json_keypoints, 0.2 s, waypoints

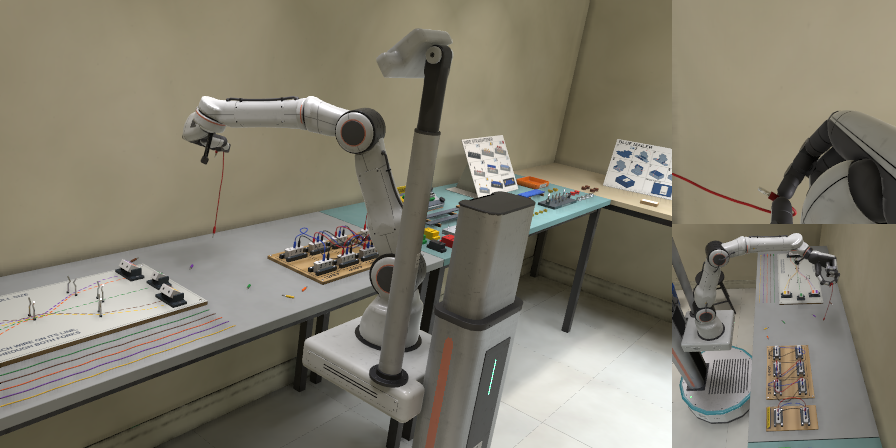R 771 4 354, 22 -85 -47, 97 26 0, 0, tips 26 54 155, 26 76 157, 9 64 89, -15 61 79, -32 59 72. Base. Camera -766 1263 785, 61 -73 -31, -74 -66 12
{"arm": {"points": [743.9, 106.1, 411.0, 761.0, 1.3, 354.2, 780.4, 6.4, 354.1], "thumb": [25.7, 54.0, 155.1], "index": [26.2, 75.6, 157.3], "middle": [9.4, 63.9, 88.8], "ring": [-14.8, 61.2, 79.3], "little": [-31.6, 59.3, 71.7]}, "base": [0.0, 0.0, 0.000]}

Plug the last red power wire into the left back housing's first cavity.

{"arm": {"points": [756.8, 83.3, 378.5, 773.7, -21.5, 321.6, 793.4, -16.3, 321.5], "thumb": [27.8, 63.1, 150.1], "index": [28.2, 68.6, 153.3], "middle": [9.4, 63.9, 88.7], "ring": [-15.0, 61.3, 80.0], "little": [-31.4, 59.2, 71.5]}, "base": [0.0, 0.6, 0.000]}
